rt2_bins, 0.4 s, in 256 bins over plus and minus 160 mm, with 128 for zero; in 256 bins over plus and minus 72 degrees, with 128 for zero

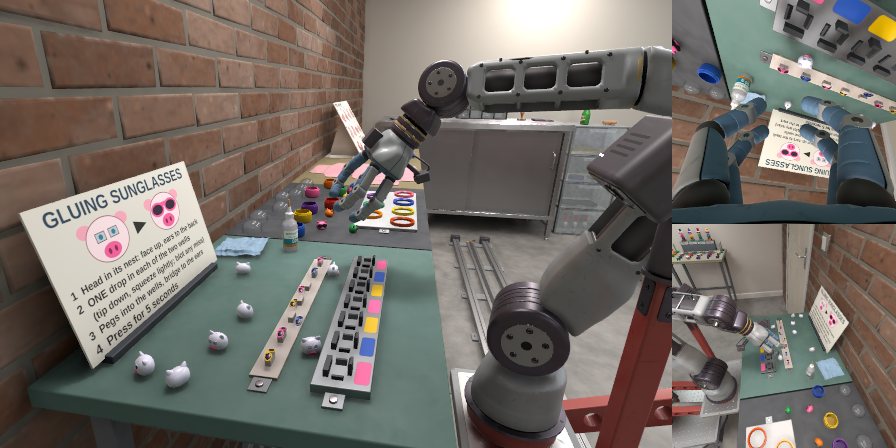R 626 -33 136, 63 6 -77, -32 93 -18, 37, tips 18 -27 146, 18 27 146, -18 27 146, -18 -27 146. Camera 522 652 332, 17 -93 -32, -98 -18 1

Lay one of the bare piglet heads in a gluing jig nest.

0 138 143 125 131 125 130 179 128 128 128 128 128 128 128 128 128 128 128 128
